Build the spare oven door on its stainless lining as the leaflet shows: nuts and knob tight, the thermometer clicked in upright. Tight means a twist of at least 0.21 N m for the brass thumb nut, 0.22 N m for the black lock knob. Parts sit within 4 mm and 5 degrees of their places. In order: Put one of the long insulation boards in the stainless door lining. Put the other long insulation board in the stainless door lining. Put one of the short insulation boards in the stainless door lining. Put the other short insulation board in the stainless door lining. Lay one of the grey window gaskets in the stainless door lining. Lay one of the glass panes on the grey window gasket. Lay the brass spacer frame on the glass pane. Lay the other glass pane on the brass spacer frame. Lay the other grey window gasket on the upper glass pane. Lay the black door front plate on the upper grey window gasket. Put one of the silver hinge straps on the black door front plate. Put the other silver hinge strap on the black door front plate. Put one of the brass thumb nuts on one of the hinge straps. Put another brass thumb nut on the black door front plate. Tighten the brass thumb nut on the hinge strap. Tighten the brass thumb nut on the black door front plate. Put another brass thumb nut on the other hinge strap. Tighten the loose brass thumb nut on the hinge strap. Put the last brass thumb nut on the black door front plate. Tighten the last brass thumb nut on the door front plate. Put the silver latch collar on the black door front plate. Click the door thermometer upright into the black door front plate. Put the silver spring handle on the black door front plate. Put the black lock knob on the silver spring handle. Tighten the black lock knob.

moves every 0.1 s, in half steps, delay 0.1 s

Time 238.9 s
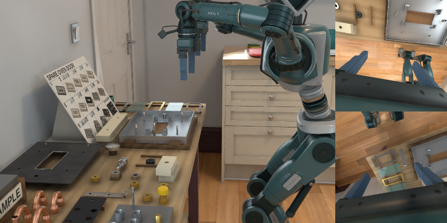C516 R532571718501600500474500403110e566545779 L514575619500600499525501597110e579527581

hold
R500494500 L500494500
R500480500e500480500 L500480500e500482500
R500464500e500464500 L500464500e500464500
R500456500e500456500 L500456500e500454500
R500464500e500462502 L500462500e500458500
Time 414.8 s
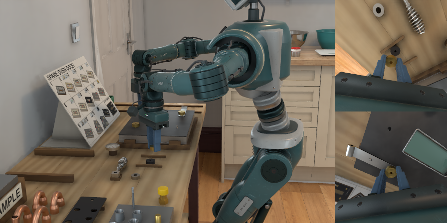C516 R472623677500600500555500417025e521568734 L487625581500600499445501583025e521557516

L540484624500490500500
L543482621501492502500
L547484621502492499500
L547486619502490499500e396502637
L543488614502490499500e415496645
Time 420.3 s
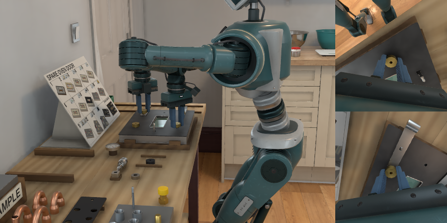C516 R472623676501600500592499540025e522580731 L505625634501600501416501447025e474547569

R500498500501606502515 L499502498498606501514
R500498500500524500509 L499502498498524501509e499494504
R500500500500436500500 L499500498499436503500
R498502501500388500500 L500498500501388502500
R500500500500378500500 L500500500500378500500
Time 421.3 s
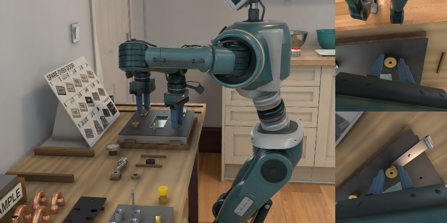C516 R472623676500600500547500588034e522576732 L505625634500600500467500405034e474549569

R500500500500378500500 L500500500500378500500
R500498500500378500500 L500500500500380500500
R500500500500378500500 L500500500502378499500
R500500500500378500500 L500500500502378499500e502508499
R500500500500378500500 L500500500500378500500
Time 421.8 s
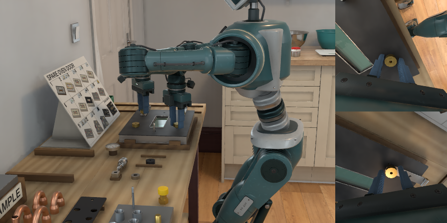C516 R472623676500600500452500587034e521572733 L505625634500600500561500421034e474553567

R500500500500378500500 L500500500500378500500
R500500500500378500500 L500500500500376500500
R500500500500378500500 L500500500502376499500e501510497
R500500500500378500500 L500500500503378501500
R500498500500378500500 L500500500501378502500
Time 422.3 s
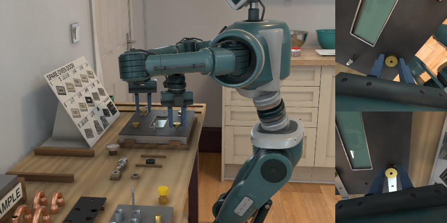C516 R472623676500600500401500486034e521568734 L505625634500600500595500530034e474556567

R500498500500378500500 L500500500500378500500
R500500500500378500500 L500500500502378499500e502510499
R500500500500378500500 L500500500502378499500
R500500500503378501500 L501498502502378499500
R500500500502376499500 L500500500502378499500
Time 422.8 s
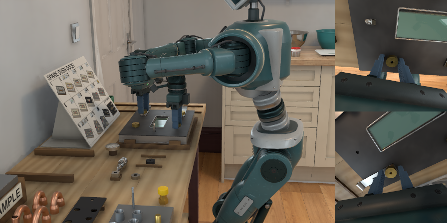C516 R472623676500600499468499405034e521566734 L505625634500600500517500599034e474559566

R500500500500376500500 L500500500502378499500e503512497
R499500498500394500482 L500500500500394500482
R500500500500476500500 L500500500500474500500
R500502500500566500500 L500500500500564500500
R501500497500612500500e502516499 L502500499500614500500e497482503
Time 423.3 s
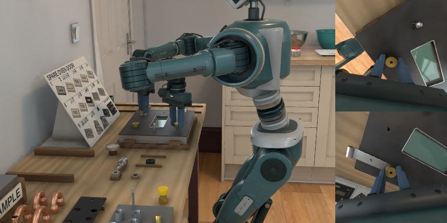C516 R472623677500600500549500413026e520564734 L505625634500600500438500579027e475562566

R499500498500622500500 L501500497498624501500
R499500498498622501500 L501500497498624501500
R499500498498622501500 L501500497498622501500
R499500498498622501500 L501500497498622501500e498480507
R499500498498624501500 L501500497498622501500
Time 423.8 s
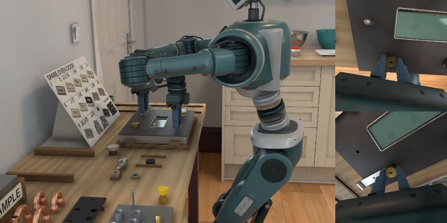C516 R472623677500600500448500415025e521567734 L505625634500600501538499592025e474559566

R499500498498624501500 L501500497498622501500
R499500498498622501500 L501500497496622501500
R499500498499622503500 L501500496496624501500
R499500498499622503500 L501500496498622501500e500484506
R499500498499622503500 L501500496498622501500
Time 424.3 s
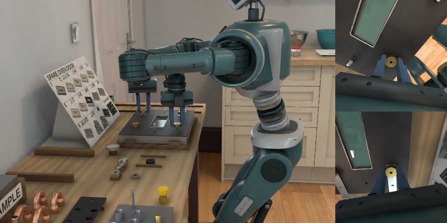C516 R472623677500600501400500508025e521569734 L505625634501600500600499508025e474555567

R499500498499622503500 L501500496498622501500
R499500498501622502500 L501500496498622501500
R499500498500622500500 L501500496499622503500
R499500498498622501500 L501500496499622503500e500480506
R499500498501624502500 L499500496498624501500
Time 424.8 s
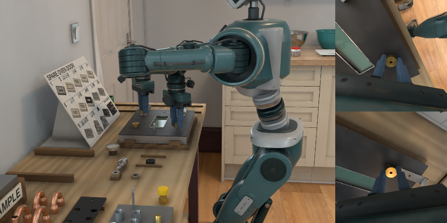C516 R472623677501600501452500588025e521572733 L505625634501600501561500421025e474552567

R499500498501624502500 L499500496498624501500
R499500498500622500500 L501500496498622501500
R499500498500622500500 L499500496496622501500
R500500500498622501500 L499502496499622503500e501484510
R500500500499622503500 L499502496499622503500
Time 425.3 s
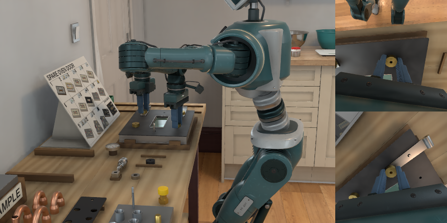C516 R472623677501600500565499576025e522576732 L505625634501600500448501415025e474549568

R500502500500622500500 L501502496498622501500
R500502500500622500500 L501502496496622501500
R500502500500614500500e505526490 L501502496496614501500
R500502500500574500500 L501502496498574501500
R500500500500530500500 L501502496498530501500
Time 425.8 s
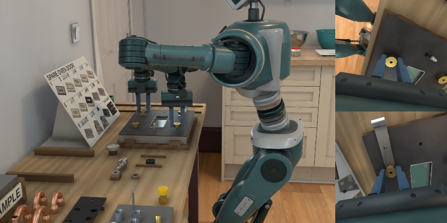C516 R472623676500600500598500478025e523581730 L505625634500600500400500506025e474546570

hold
hold
L500500500500500500500
hold
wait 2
R500500500500452500514 L499500498500450500514
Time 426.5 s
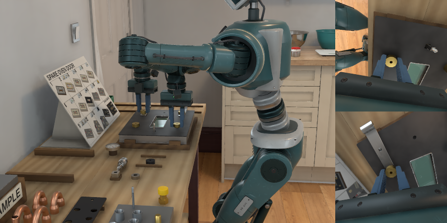C516 R472623676500600500594500466025e523582730 L505625634500600500402500520025e474546570

R500500500500402500509 L501500497500400500509
R500500500500380500500 L501500497500378500500
R500500500500378500500 L500500500501378502500e499510496
R500500500500376500500 L498502501501378502500
R500500500500376500500 L500500500500378500500
